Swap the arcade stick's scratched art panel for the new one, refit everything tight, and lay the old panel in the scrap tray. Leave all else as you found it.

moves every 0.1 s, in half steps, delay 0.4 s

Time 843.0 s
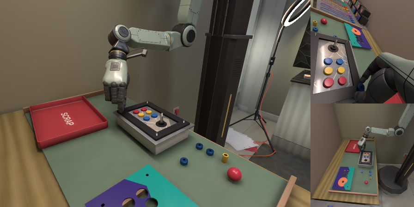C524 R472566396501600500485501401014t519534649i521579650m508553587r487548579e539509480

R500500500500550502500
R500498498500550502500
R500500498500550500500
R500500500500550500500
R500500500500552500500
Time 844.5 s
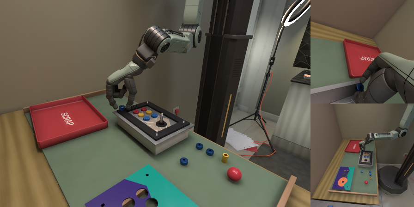C524 R471566396499600500403499526013t519534649i521579650m508552589r487548579e540508470

R500500500502554498500
R500500500502526498500
hold
hold
hold
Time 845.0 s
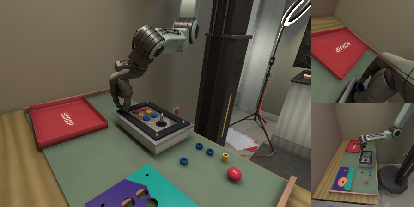C524 R471566396499600500442500581013t519534649i521579650m508552589r487548579e531501451

Rt500503500i500498500
R500500500500498500500t500505500i500496500
R500500500500496500500
R500500500500496500500t500504500i500496500
R500500500500492500500t500499500i500496500
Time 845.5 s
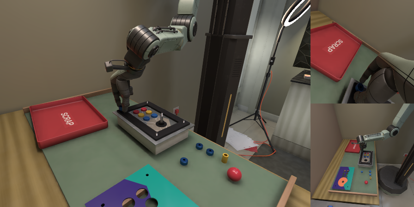C524 R471566396500600500444500583013t519534649i521579650m508552589r487548579e530501450

R500500500500486500500i500496500
R500500500500478500500t500504499i500498499
R502500500500470500500t501509498i501494498m500500497r500500498
R502500500498460500500t501512497i502491497m500500496r500500496
R500500502498450500500
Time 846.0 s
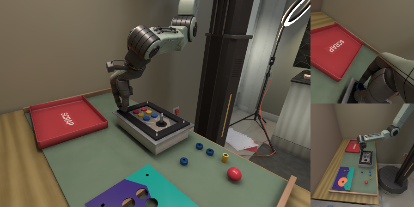C524 R471566396500600500439499579008t520536649i521575650m508552589r487548579e531502451

R500500502500442500500i502490497m500500496r500500496
R500500500500438500500i501490497m500500496r500500497
R500500500498436500500t499509498m500500496r500500497
R500500500498434500500m500500496r500501497
R500500500498434500500
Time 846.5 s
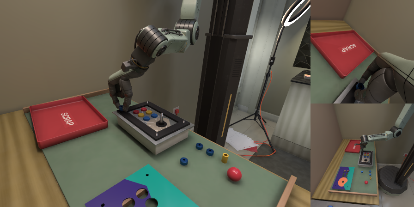C524 R471566396500600500411500546006t520539648i521575650m508553585r487548575e537506463

R500500502498434500500m500500496r500501497
R500500502498438500500
R500500500498442500500m500500497r500501497
R500500500498446500500m500501498
R500500500498448500500
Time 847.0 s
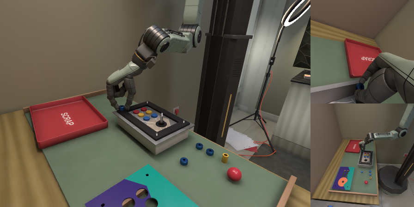C524 R471566396501600501401501484006t520539649i521575650m508553580r487550571e544510479

R500500500498448500500m500501499r500501499
R500500500500450500500
R500500500500450500500
R500500500500450500500
R500500502500450500500
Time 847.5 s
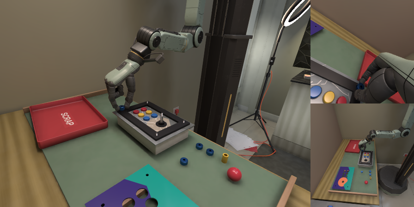C524 R471566396500600500420500440007t520539649i521575650m508554576r487551568e547510485

R500500502500446500500
R500500500500444498500
R500500500500442498500t502510497
R500500500500438500500
R500500500500434500500
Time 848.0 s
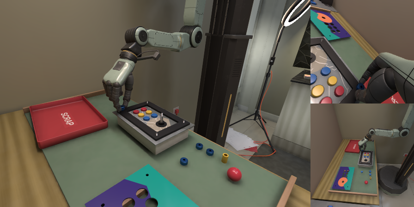C524 R471566396499600500458500409007t519539649i521575650m508554576r486551567e543510483

R498500500500434498500
R498500500500434498500
R500498500502434500500
R500498500502434500500
R500498500500434500500
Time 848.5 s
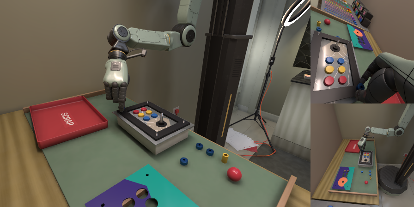C524 R471566396499600500516500401007t518539648i521574650m508554576r486551567e530507474

R500498500500434498500
R500498500502434500500
R500496500502436500500
R500496500502436500500t503510498i501491498
R500498498502442500500
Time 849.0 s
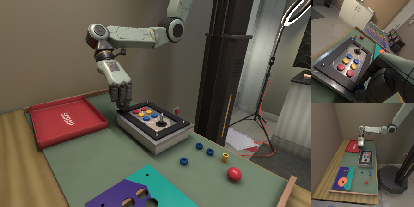C524 R471566396500600499576499435007t519539648i521574650m508554576r486551567e514500463

R500498498502452500500
R500496500500468500500
R500494500
R500492500t500507498i501491498
R500492502t500504499i501494499
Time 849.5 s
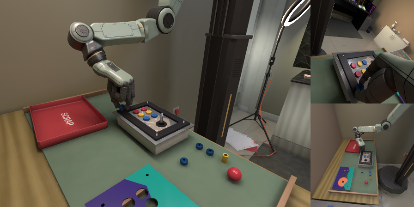C524 R471565396500600500599500487007t520539649i521575650m508554576r486551567e504491450

R500496502t500503499i501495499m500499502r500500502
Rm500499503r500499503
Rm500499504r500499503
Rr500499502
R502498500
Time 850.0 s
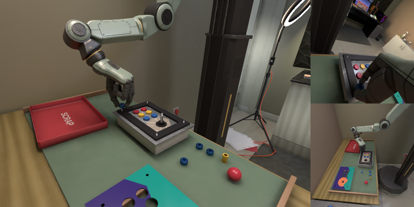C524 R471564396500600500600500492007t520539649i521575651m508554576r486551567e504491449

hold
R500500500
R500494500500504500500
R500482498500514500500
R506474494500524500500
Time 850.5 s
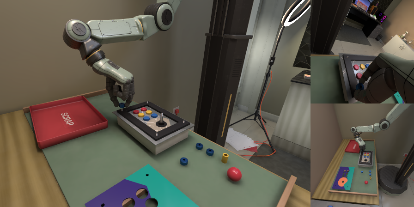C524 R472564396500600500600500492007t520538649i521575650m508553580r487550571e504491449

R514472487500532500500
R531474471500538500500t500505498m500500501r500500501
R554476446500544500500t500506498i501494498m500501500
R571484429500548500500t500507498i501493498m500501499r500501499
R577494425500552500500t500508498i501492497m500501497r500501497
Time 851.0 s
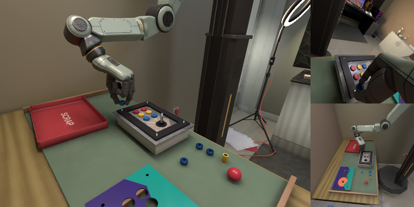C524 R473559394500600500597500475007t520538649i521575650m508553580r487550571e507494452

R577498425498558498500t501509498i501492497
R575500427498564500500t501510497i501491497m500500497
R570502433498564500500r500501499
R562500440496562500500t501510498
R556500442496560500500
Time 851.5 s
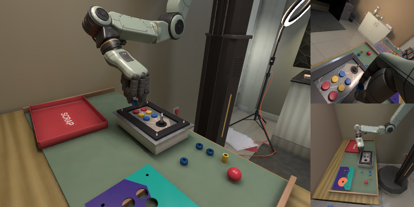C524 R492555376500600501574501433007t520538648i521574650m508554578r486551569e522501457

R552502448498556500500
R548502452498550502500
R544500454498548502500
R544504456498548502500
R542508458498546502500
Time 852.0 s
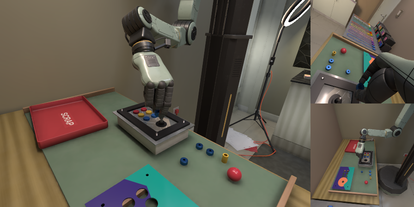C524 R507555361501600501529501404007t520539649i521575650m508554576r486552568e536506463

R542510458500544500500
R540516458498544500500
R537532463498544502500
R533546469500546502500
R527556473500546500500
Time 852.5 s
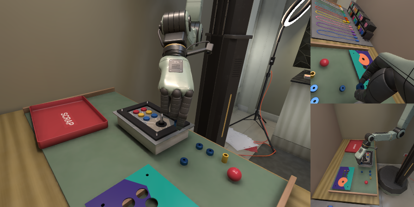C524 R521556347501600501480501402007t520539649i521575650m508554576r486552568e542506461

R519568481498544500500
R512570490498542500500
R504564496500536500500
R500554500500526500500
R502538500498516500500
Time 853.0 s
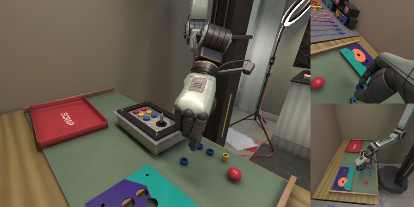C524 R529570339500600500440500420007t520539649i521575650m508554576r486552568e547503452

R502522502498510502500
R500508502t500508497i501493498r500500499
Rt500505498i500496499
Rt500504499m500500502r500499501
Rm500500503r500499503
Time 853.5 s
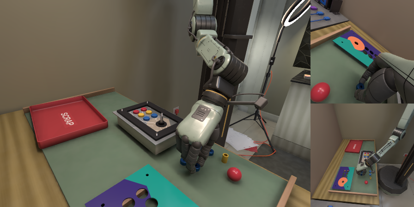C524 R530583338500600500424500435007t520539649i521575650m508554576r486552568e550500444

Rt500502500i500498500m500500501r500499501
Rt500501500i500499500m500500499r500501499
Rt500500499i500500499m500500498r500501498
Rt500499500i500501500
hold
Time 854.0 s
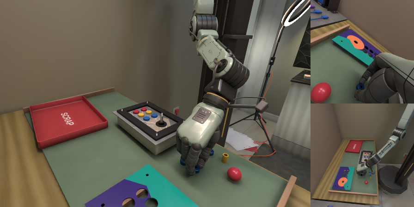C524 R530583338500600500424499436007t520538649i521576650m508554578r486551569e550500444

Rt500498500i500501500
Rt500496500i499504500
Rt500495500i499505500
Ri499505500
Rt500497500
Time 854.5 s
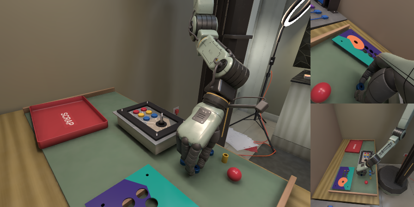C524 R530583339500600500424499435009t520537649i521577650m508553576r486552568e550500444

hold
R500498500i500499500
R500494500
R500486500m500499504r500498504
R500478500m500499508r500497507
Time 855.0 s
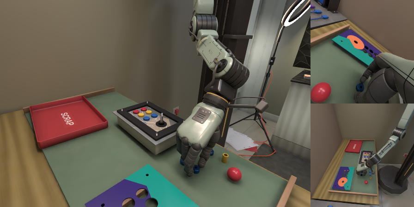C524 R530583339500600500424499435016t519533648i520582650m508553576r486552568e550500444

R498470500m500498509r500497508
R500466500m500500506r500499507
R500466500m499502504r500499505
R500472500m500500503
R500482500m500500503r500500502
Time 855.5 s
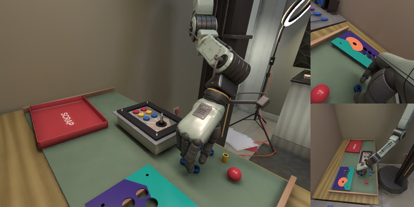C524 R530578339500600499424499435016t519532648i520581650m508552583r487549574e550501446

R500492500m500500502
Rm500501502
hold
Rm500500501
hold
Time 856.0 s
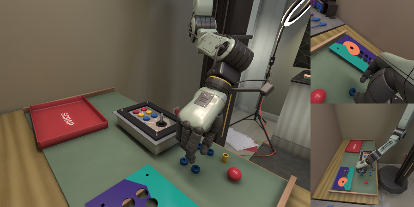C524 R530572339500600500424499436016t519532648i520581650m508552589r487549579e550501447

hold
hold
R500498500
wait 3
Rt500498501i500502501
Rt500490502i499512502
Rt500475503i499526502
Rt500465500i499533500
Rt500465497i500532497
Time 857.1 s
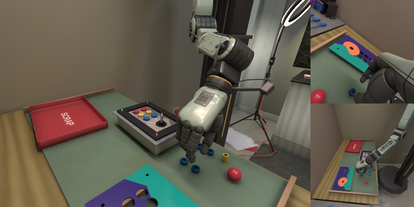C524 R530572338500600500424499435018t519531649i520582650m508552590r487549579e550501447

hold
hold
hold
hold
hold
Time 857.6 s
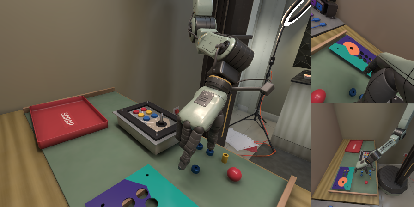C524 R530572339500600500424499435078t519490648i519621650m508552590r487549579e550501447

R500482502t500503501i500497501
R498464504t500506501i500493501
R496452512t500509501i500490501
R493448520t500510500i500489500
R491456522t500510500i500490500
R493470522t500511500i500490500
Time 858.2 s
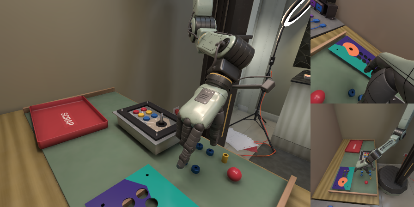C524 R530568339500600499424499435077t519490648i519620650m508552590r487549579e550502448

R497484514502500498500t500511500i500490495
Rt500510496i500490490
Rt500511490i501491486
Rt501511484i502492484
Ri502491490
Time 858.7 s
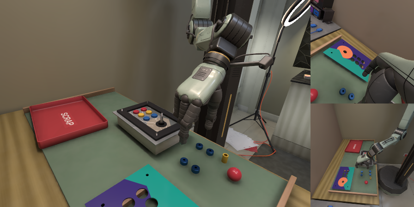C524 R528558344500600499424500435052t519506649i520602650m508552590r487549579e549504453

Rt502506489i502491495
Rt502507494i501496499
R498500500t501509497i500496500
Rt500502501i500499499 B499500500
R496500498t499498502i500496499m500500498r500500499 B498500500
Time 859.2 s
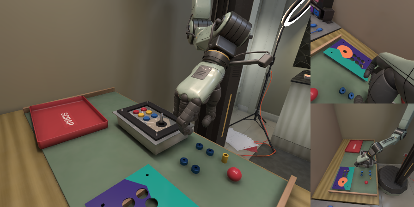C524 R528558344500600500424500435029t521521632i522586631m508552590r487549579e549504453

R492500498t500495499i500498500m499500500r500500501 B496500500
R490500498t500500498 B495500500
R488500496t501505498m500500501r500500501 B494500500
R486498495 B492500500
R482498495t500505500 B490500500
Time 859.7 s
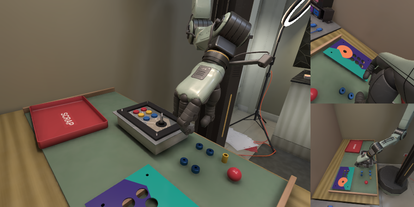C524 R528558344501600500424501435024t521524630i523581630m508552589r487549580e549504453

R482500495t501500500i500498499 B490500500
R480500495t501502500i501496499m500500498r500500498 B489500500
R476500495t500501500i500499500m500500501r500500499 B488500500
R474500495i500499500m499500500 B487500500
R474500493i499502500m500500501r500500501 B486500500
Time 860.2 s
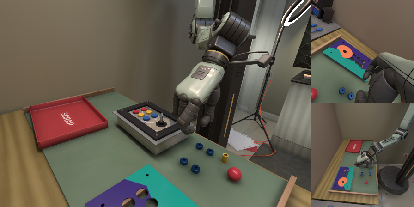C524 R528558344501600500424500435018t522530629i523581631m508552589r487549580e552503453

R472498493 B485500500
R472498493 B484500500
R472500491 B484500500
R470500491 B484500500
R468500491 B484500500
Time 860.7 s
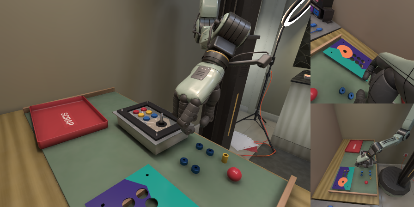C524 R528558344501600500424501435016t522531629i523580630m508552589r487549580e557502453

R468500493 B484500500
R470498493 B484500500
R470498491 B484500500
R472500493 B484500500
R472500493 B485500500
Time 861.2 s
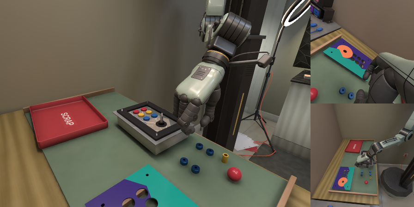C524 R528558344501600500424501435017t522531629i523581630m508552589r487549580e563501452

R472500491 B486500500
R474500493 B486500500
R476500495 B487500500
R478498495 B488500500
R478498493 B489500500
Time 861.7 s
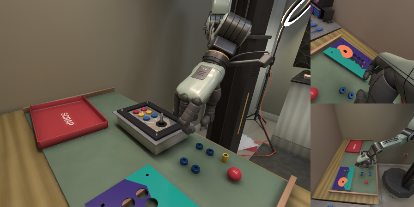C524 R528558344501600500424501435017t522531629i523581630m508552589r487549580e568499451

R480500495 B490500500
R484500497 B491500500
R486500497 B492500500
R488500496 B494500500
R492500498 B496500500
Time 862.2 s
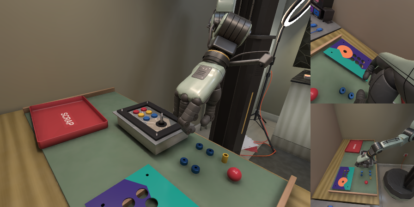C524 R528558344500600500424500435017t522531629i523581630m508552589r487549580e571497450

R494500498 B497500500
R496500498
hold
hold
hold
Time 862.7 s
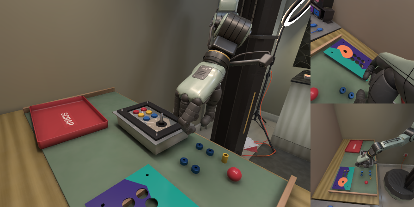C524 R528558344500600500424500435017t522531629i523581630m508552589r487549580e573496450

hold
R500498500
Re500510500
Re500518500
Re500520500
Re500520500
Re500524500
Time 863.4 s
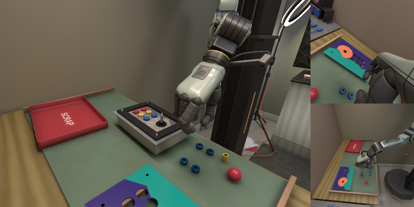C524 R528558344500600500424500435017t522531629i523581630m508552589r487549580e573497449

Re500528498
R500498500e500530498
Re500532498
Re498534496
Re498536496
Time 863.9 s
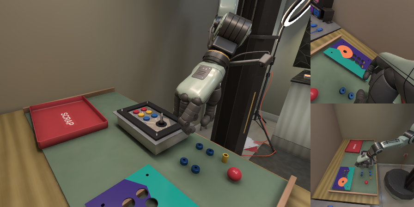C524 R528558344500600500424500435017t522531629i523581630m508552589r487549580e573503450

Re498536494
Re498536494
Re498536492
Re498536492
Re498534490
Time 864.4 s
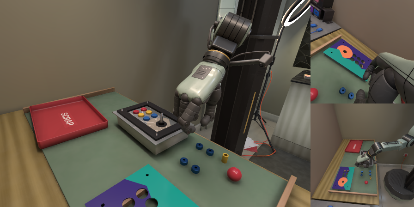C524 R528558344500600500424500435017t522531629i523581630m508552589r487549580e573513449

Re498534490
Re496534490
Re496534488
Re496532488
Re496530488
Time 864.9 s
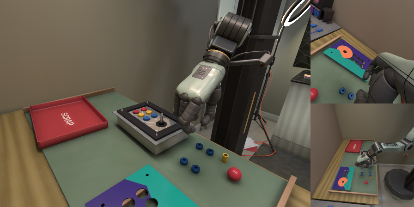C524 R528558344500600500424500436017t522531629i523581630m508552589r487549580e572523447

Re496530488
Re495530486
Re495530486
R500500500e495528486
Re496522488
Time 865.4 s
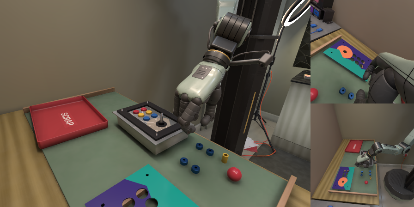C524 R528557344500600500424500436017t522531629i523581630m508552589r487549580e571532444

Re498516492
Re498514492
hold
R500502500e498508496
Re498506496
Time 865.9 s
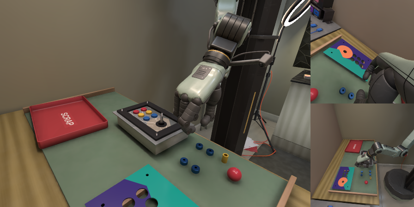C524 R528558344500600500424500436017t522531629i523581630m508552589r487549580e570539441

hold
hold
hold
R495496514
R487488531
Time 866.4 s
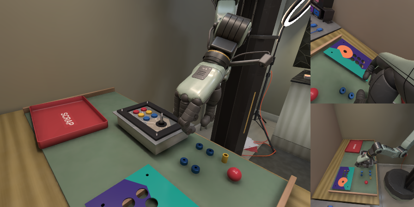C524 R528558344500600500424500435017t522531629i523581630m508552589r487549580e570541439

R480486553
R475488573
R471496589
R468500599
R466500603
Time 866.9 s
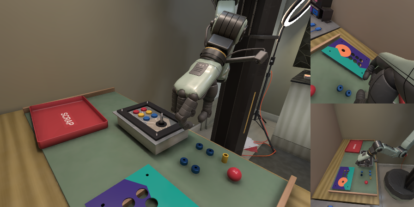C524 R525555353500600500424500436017t522531629i523581630m508552589r487549580e569544443

R466502605
R468510601
R470518595
R477526573
R484534549
